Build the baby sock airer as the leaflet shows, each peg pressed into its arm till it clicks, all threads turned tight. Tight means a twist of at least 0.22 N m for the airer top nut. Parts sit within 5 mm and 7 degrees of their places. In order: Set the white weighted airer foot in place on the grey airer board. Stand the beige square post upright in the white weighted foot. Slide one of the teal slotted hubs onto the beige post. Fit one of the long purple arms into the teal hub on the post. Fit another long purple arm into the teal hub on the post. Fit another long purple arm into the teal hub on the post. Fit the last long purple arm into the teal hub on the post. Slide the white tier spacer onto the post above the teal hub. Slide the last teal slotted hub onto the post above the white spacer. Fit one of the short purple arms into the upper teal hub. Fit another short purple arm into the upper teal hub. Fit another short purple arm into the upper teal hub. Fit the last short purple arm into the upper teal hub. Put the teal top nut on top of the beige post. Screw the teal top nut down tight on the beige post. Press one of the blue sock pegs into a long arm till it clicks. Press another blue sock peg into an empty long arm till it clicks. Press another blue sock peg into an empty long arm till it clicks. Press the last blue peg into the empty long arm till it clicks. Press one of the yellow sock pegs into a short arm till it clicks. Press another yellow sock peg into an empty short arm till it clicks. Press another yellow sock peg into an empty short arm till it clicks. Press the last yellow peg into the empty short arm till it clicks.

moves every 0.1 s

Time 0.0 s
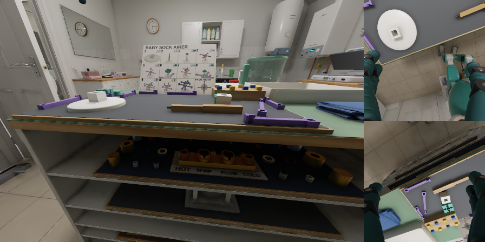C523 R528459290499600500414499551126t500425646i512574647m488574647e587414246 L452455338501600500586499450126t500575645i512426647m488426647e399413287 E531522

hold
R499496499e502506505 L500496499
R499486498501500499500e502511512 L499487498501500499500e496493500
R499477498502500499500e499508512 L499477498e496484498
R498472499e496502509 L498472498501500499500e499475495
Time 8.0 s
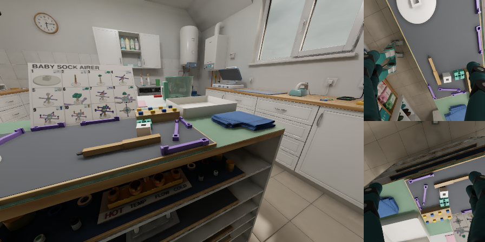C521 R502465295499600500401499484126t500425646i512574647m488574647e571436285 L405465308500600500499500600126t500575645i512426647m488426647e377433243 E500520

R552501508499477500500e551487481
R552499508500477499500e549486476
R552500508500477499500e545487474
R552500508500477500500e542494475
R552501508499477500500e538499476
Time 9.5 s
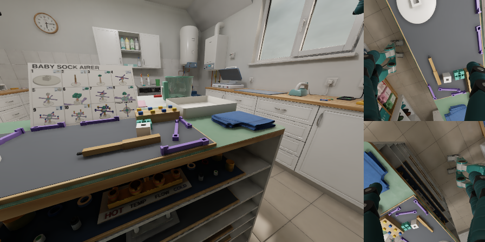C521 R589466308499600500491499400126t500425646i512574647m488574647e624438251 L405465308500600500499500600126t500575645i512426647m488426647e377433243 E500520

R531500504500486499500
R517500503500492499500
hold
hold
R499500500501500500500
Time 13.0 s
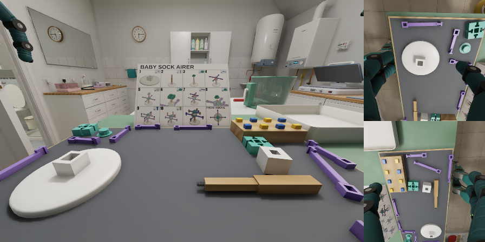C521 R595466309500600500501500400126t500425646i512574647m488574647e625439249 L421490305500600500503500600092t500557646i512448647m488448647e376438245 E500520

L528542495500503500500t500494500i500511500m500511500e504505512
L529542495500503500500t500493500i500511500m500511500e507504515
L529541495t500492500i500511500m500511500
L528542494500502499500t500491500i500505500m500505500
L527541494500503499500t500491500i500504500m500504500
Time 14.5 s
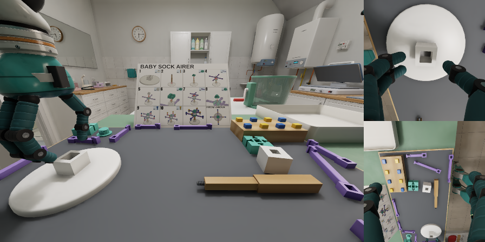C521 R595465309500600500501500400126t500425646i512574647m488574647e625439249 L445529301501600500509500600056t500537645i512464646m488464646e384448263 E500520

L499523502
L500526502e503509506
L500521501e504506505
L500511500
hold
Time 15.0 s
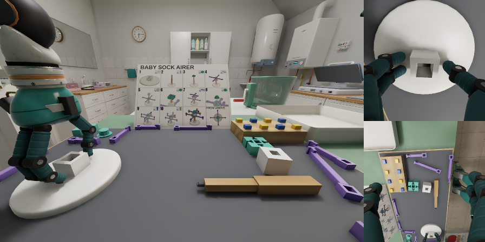C521 R595466309500600500501500400126t500425646i512574647m488574647e625439249 L444540302501600501509499600056t500537645i512464646m488464646e385453266 E500520

hold
hold
Lt500496500i500504500m500504500
Lt500495500i500505500m500505500
L500500500t500495500
Lt500495500i500505500m500505500
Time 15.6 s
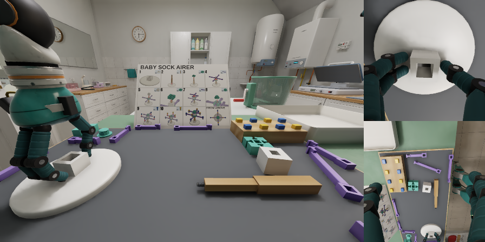C521 R595466309500600500501500400126t500425646i512574647m488574647e625439249 L444539302501600501509499600047t500532645i512468646m488468646e385453265 E500520

Lt500495500i500505500m500505500
Lt500495500i500505500m500505500
Lt500495500i500505500m500505500
Lt500495500i500505500m500505500
Lt500499500i500505500m500505500
Lt500495498i500503499m500503499
Lt500485495i500510497m500510497
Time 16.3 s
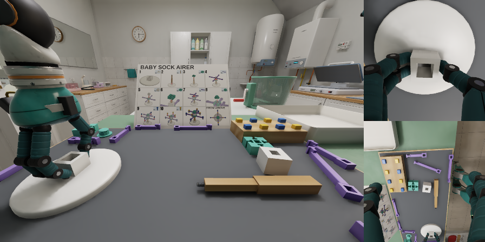C521 R595466309500600500501500400126t500425646i512574647m488574647e625439249 L444539302501600501509499600035t500527645i512475647m488475647e385453265 E500520

Lt500476491i500516495m500516495
L501499501t500475490i500518494m500518494
L506493502t500475490i500519494m500519494
L513488505
L526487511
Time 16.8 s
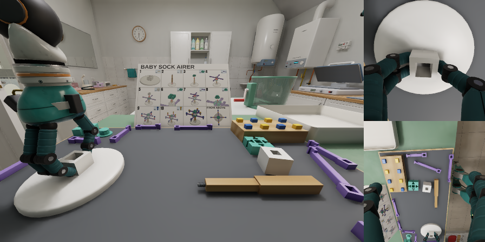C521 R595466309500600500501500400126t500425646i512574647m488574647e626439249 L448538303500600500509500600032t500524645i512475647m488475647e387453267 E500520

L536487516
L538483517501501500500
L537485516
L536489516501501500500
L535494514
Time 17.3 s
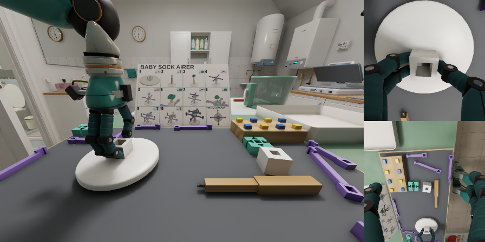C521 R595466309500600500501500400126t500425646i512574647m488574647e625439248 L467535311500600500511500599032t500524645i512475647m488475647e402454279 E500520

L536493515e534501518
L537493515501501500500e535501516
L536493515e535503514
L535492515e535502511
L535493515500501499500e536503510
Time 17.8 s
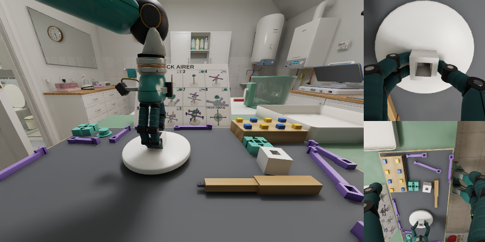C521 R595466309500600500501500400126t500425646i512574647m488574647e625439248 L487535320500600501512500599032t500524645i512475647m488475647e420456287 E500520

L535495514e537504509
L534498514501501500500e537506508
L530501512501501500500e534507506
L519505507e522508503
L506507502e509507502
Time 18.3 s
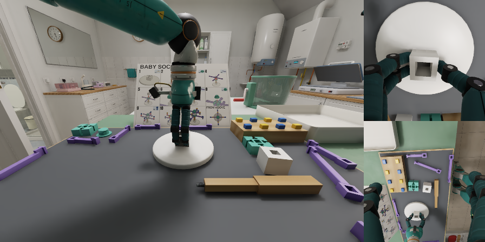C521 R595466309500600500501500400126t500425646i512574647m488574647e625439248 L501538326500600500513500599032t500524645i512475647m488475647e437461291 E500520

L499504500e501503501
hold
hold
hold
R493507498500511499500t500508500i500492500m500492500 L498505499t500487496i500510497m500510497
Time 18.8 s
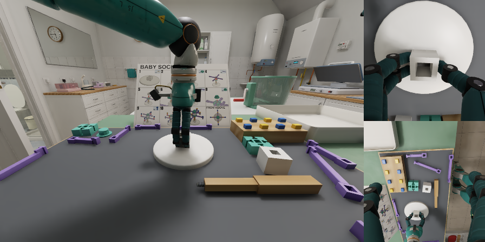C521 R595466309500600500501500400126t500425646i512574647m488574647e625439249 L501539327500600500513500599032t500524645i512475647m488475647e438462291 E500520

R484515496501523498500t500512500i500488500m500488500 Lt500501500i500501500m500501500
R478523494501533497500t500511500i500489500m500489500 Lt500502500i500499500m500499500
R474527493502539496500t500508499i500490499m500490499 Lt500502500i500497500m500497500
R472529493503542496500t500507500i500489500m500489500 Lt500503500i500496500m500496500
R471528493503544496500t500506500i500489500m500489500e495499508 L498499499t500508500i500492500m500492500
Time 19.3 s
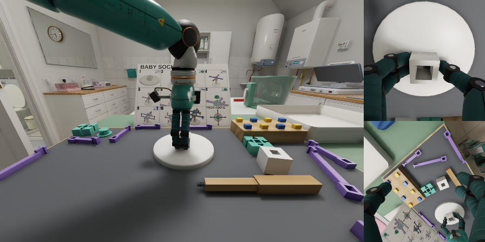C521 R582480305507600500436505423096t500441646i512554647m488554647e625441251 L501540327500600500513499599040t500528645i512471647m488471647e438462291 E500520

R471528492504544496500t500506500i500488500m500488500 L496488498t500510500i500492500m500492500
R471528492505544496500t500507500i500489500m500489500 L491477498t500507500
R472530492505544497500t500508500i500489500m500489500 L477472496500499500500
R472529493506543497500t500508500i500488500m500488500 L464470493500498500500
R472528493507543496500t500509500i500488500m500488500e485500519 L456470491499498500500
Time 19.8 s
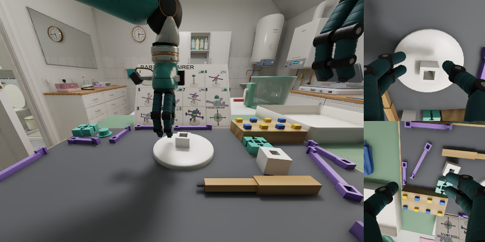C521 R567496301515599500401515494068t500452646i512537647m488537647e620442259 L489527324500600501511499599055t500536645i512464647m488464647e427455289 E500520

R471529492508544496500t500509500i500489500m500489500e483501521 L454470491499498500500
R471529492509544496500t500509500i500495500m500495500e481502522 L454471492e460478482
R472530492509543497500t500511500i500496500m500496500 L455472492499498501500
R472528493510543497500t500512500 L455470492
R472530492510543496500t500505499i500493499m500493499 L455472491499498500500
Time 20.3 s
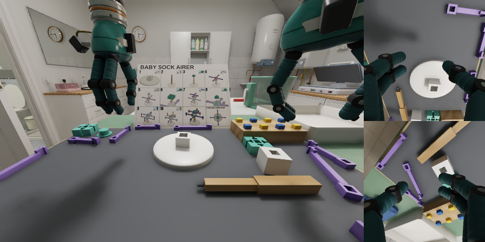C521 R551513297524597500430517570043t500468646i512529647m488529647e608444271 L464511319500600500508500600055t500537645i512464647m488464647e405444278 E500520

R472529492511542496500t500503500i500499500m500499500 L455471492500498500500
R473529492512542496500t500502500e469507523 L454471492500498500500
R475528493511539497500i500502500m500502500e469507520 L454471492
R478525494510533497500 L455471492499498501500
R485522496508522498500 L455470492499498501500
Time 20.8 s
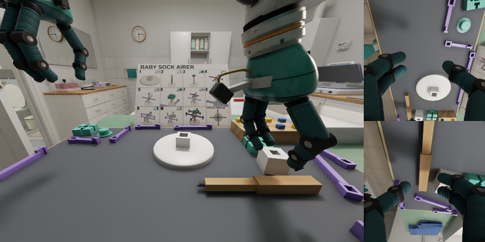C521 R538528294531595500492503600040t500470646i512528647m488528647e591449283 L439495315500600500504500600055t500537645i512464647m488464647e388439263 E500520

R493521497505513499500 L455472492499498500500
R497512499 L455471492500498500500
R499504500 L455471492500498501500
R500500500500500501500 L456472492500498501500
L459474493
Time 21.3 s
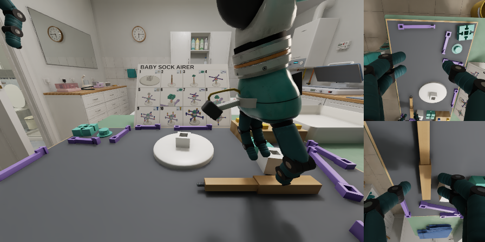C521 R537532293531595500499500600040t500471646i512528647m488528647e588452285 L415480310500600501501499600055t500537645i512464647m488464647e377437248 E500520

L465478494500498500500
L472483496e496496488
L484490498
hold
hold
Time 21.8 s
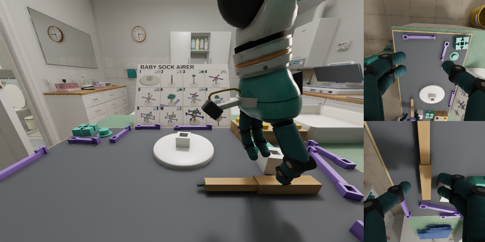C521 R537532293531595500499500600040t500471646i512528647m488528647e589452285 L405474308501600500500500600055t500537645i512464647m488464647e375436243 E500520

hold
hold
R500512501
R499525502500501500500
R499527501
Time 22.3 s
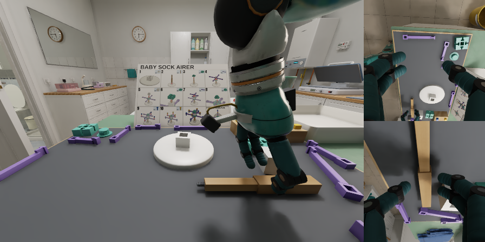C521 R537539294531595500500500600040t500471646i512528647m488528647e588456286 L405474308500600500500500600055t500537645i512464647m488464647e375436243 E500520

R499520501 L500500500
R500512500500500500500
hold
hold
hold
Rt500505500i500495500m500495500
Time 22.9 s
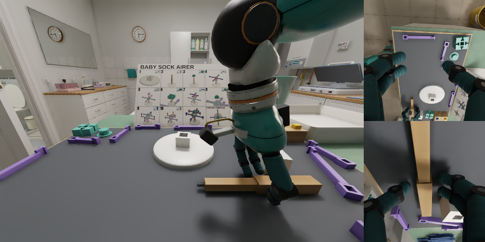C521 R537543294531595500500500600040t500471646i512528646m488528647e587459287 L405474308500600501500499600055t500537645i512464647m488464647e375436243 E500520

hold
Rt500505500i500495500m500495500
Rt500505500i500495500m500495500
Rt500505500i500495500m500495500
Rt500505500i500495500m500495500
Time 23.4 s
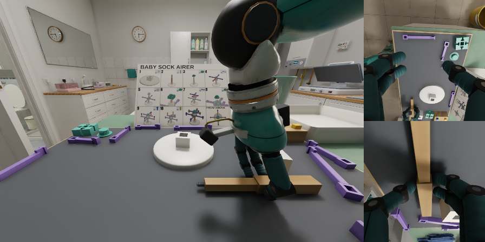C521 R537543294531595500500500600024t500479646i512520647m488520647e587459287 L405474308500600500500500600055t500537645i512464647m488464647e375436243 E500520

Rt500505500i500495500m500495500
Rt500505500i500495500m500495500
Rt500501500i500499500m500499500
Rt500509496i500493497m500493497
Rt500518491i500487494m500486494
Rt500524488i500482492m500481492
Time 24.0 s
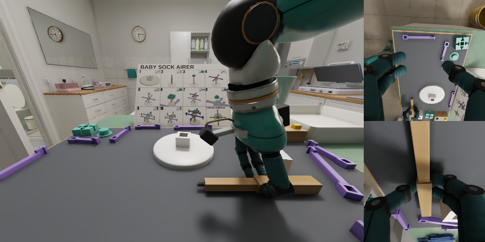C521 R537543294531595500500500600017t500483645i512517646m488517646e587459287 L405474308500600500500500600055t500537645i512464647m488464647e375436243 E500520

R499494500500500502500
R496484500501500504500i500482493
R491475500502501510500
R485470499502501516500e522483487
R482468499503501520500e527484484
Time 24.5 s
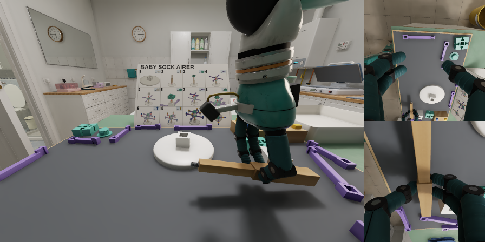C521 R533534294517599502501498600016t500484645i512517646m488517646e593454284 L405474308500600501500499600055t500537645i512464647m488464647e375436243 E500520

R480468499503502522500e528489483
R480470499502502523500e528494482
R480469500502502523500
R481469499502501523500
R481471498502501522500
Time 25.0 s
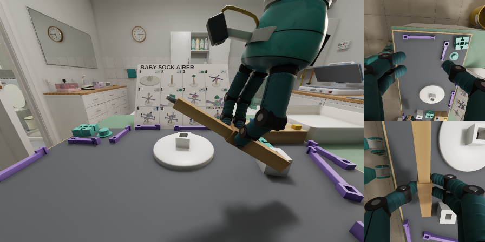C521 R521517293475597507506494600016t500484645i512517646m488517646e607451274 L405474308500600501500499600055t500537645i512464647m488464647e375436243 E500520

R481473503502502522500
R482478509502501523500
R486486517501501523500
R489494526501501523500
R491499533501501523500
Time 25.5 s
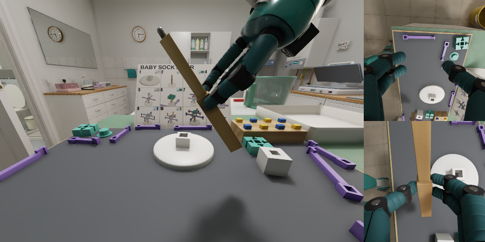C521 R511506300438578511511495599016t500484645i512517646m488517646e617457268 L405474308500600501500499600055t500537645i512464647m488464647e375436243 E500520

R491501535501501523500
R491502536501501523500e503535500
R491502536501501523500e499541502
R492502534501500522500e495546503
R493503530501500519500e491547503
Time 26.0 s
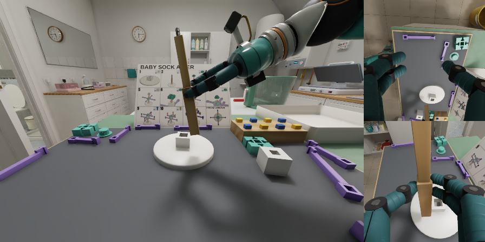C521 R506506319412546512513499599016t500484645i512517646m488517646e617478268 L405474308500600500500500600055t500537645i512464647m488464647e375436243 E500520

R495505522501501514500
R496509513501501509500
R498509507501500505500
hold
hold
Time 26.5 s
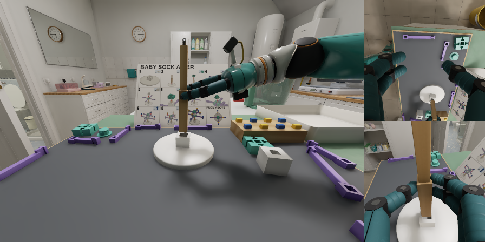C521 R504509327406531513513500599016t500484645i512517646m488517646e614492268 L405474308500600501500499600055t500537645i512464647m488464647e375436243 E500520

hold
hold
R500504500501503500500
R500507500501504500500
R500507499500503500500
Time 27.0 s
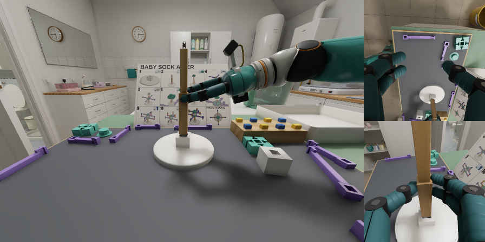C521 R504511327406531516517499599016t500484645i512517646m488517646e614492268 L405474308500600500500500600055t500537645i512464647m488464647e375436243 E500520

R500504499
R500503500
R500503500
R500504500
R500503500
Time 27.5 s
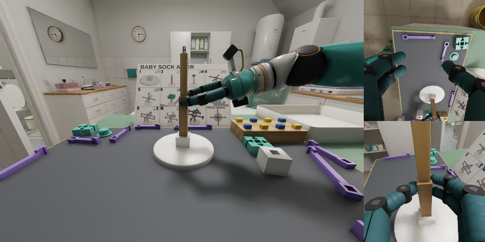C521 R504513327407531517517499598016t500484645i512517646m488517646e614493267 L405474308500600500500500600055t500537645i512464647m488464647e375436243 E500520

R500502500
hold
hold
hold
R500507500
R500514500
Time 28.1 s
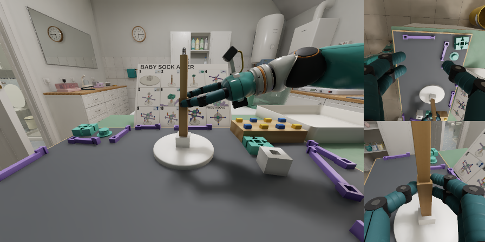C521 R504515327407531517517499598016t500484645i512517646m488517646e614494267 L405474308500600501500499600055t500537645i512464647m488464647e375436243 E500520

R500516500500501500500
R500512500
R500507499
hold
hold
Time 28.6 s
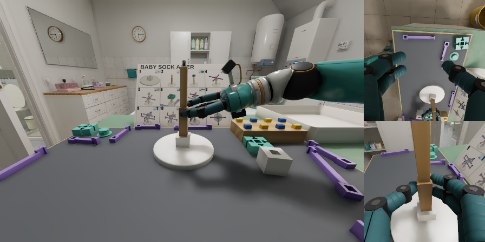C521 R504520327407531518518499598016t500484645i512517646m488517646e614497266 L405474308500600501500499600055t500537645i512464647m488464647e375436243 E500520

hold
Rt500517493i500486495m500485494
R500501500t500506498i500495498m500495498
Rt500499500i500501500m500501500
Rt500498500i500502500m500502500
Rt500497500i500503500m500503500
Rt500496500i500504500m500504500
Rt500488500i500512500m500511500
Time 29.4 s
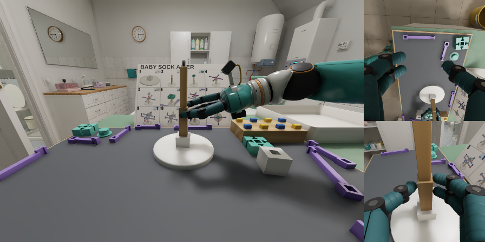C521 R504520327407531518518499598026t500479645i512522646m488522647e614497266 L405474308500600500500500600055t500537645i512464647m488464647e375436243 E500520

Rt500480500i500519500m500519500
Rt500478500i500521500m500522500
Rt500484500i500515500
hold
Rm500503500
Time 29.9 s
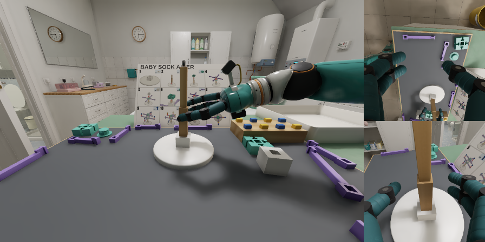C521 R504520327407531518518499598073t500454645i512544647m488545647e614497266 L405474308500600501500499600055t500537645i512464647m488464647e375436243 E500520

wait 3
R500499500
R500499500501500499500
R505497499506498494500
R511495498511495488500
R517493497515491481500e508463505
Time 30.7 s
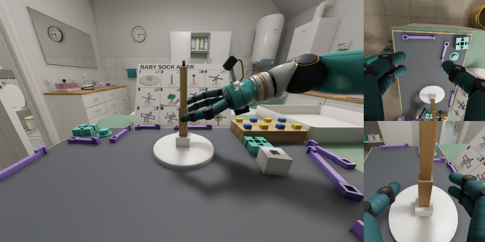C521 R506519326409538518514489598073t500454645i512544646m488545647e615492267 L405474308500600501500499600055t500537645i512464647m488464647e375436243 E500520

R521494496518487476500e507458505
R525496498520484474500
R528499499519482474500
R530503501517481474500
R531506502516479474500
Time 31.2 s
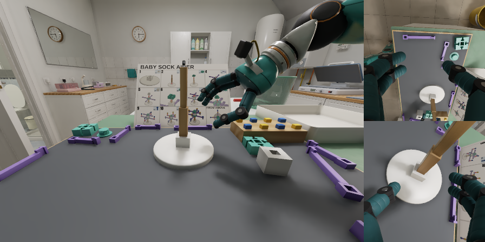C521 R519518325428568513478459589073t500454645i512544646m488545647e617475268 L405474308500600500500500600055t500537645i512464647m488464647e375436243 E500520

R531507502514477474500
R531507503512476475500
R531507503510475475500e492484508
R531507502508473476500e490485509
R531507502506472476500
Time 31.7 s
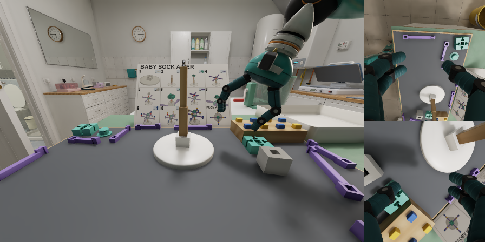C521 R539523326465593506421467552073t500454645i512544646m488545647e614467272 L405474308500600500500500600055t500537645i512464647m488464647e375436243 E500520

R530507502504472477500
R527508502501475479500
R523509502499478482500
R515511502499485488500
R508514501499491493500
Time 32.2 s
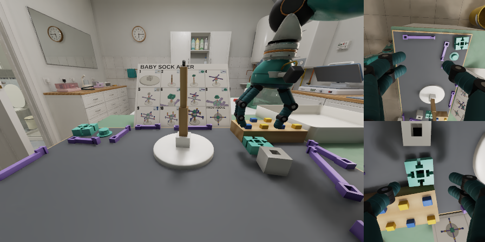C521 R552527327496600501401496513073t500454645i512544646m488545647e609465276 L405474308500600500500500600055t500537645i512464647m488464647e375436243 E500520

R504510500
hold
R500500500
hold
R500502500
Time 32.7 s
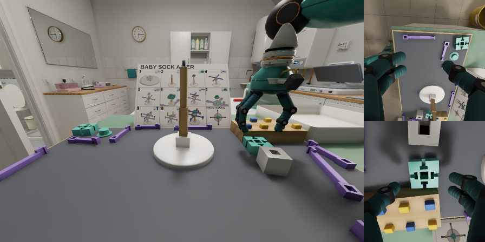C521 R554530327500600500400500508073t500454645i512544646m488545647e608466276 L405474308500600501500499600055t500537645i512464647m488464647e375436243 E500520

R499513500
R499523499500501500500
R499525499
R500521500
R500512500
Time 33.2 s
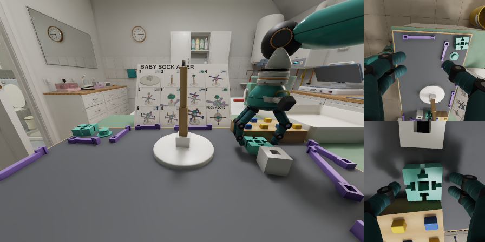C521 R554541327500600500400500509073t500454645i512544646m488545647e608471277 L405474308500600500500500600055t500537645i512464647m488464647e375436243 E500520

hold
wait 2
Rt500505500i500495500m500495500
hold
Rt500505500i500495500m500495500
Rt500505500i500495500m500495500
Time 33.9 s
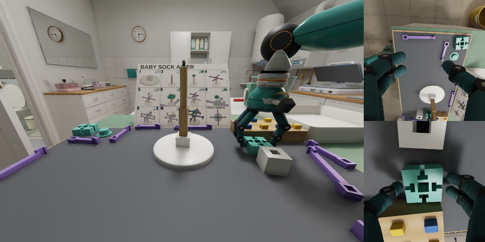C521 R554541327500600500400500509065t500458645i512541646m488541647e608471277 L405474308500600501500499600055t500537645i512464647m488464647e375436243 E500520

Rt500505500i500495500m500495500
Rt500505500i500495500m500495500
Rt500505500i500495500m500495500
Rt500505500i500495500m500495500
Rt500499500i500499500m500495500
Rt500505499i500496499m500496499
Rt500516497i500489498m500489498
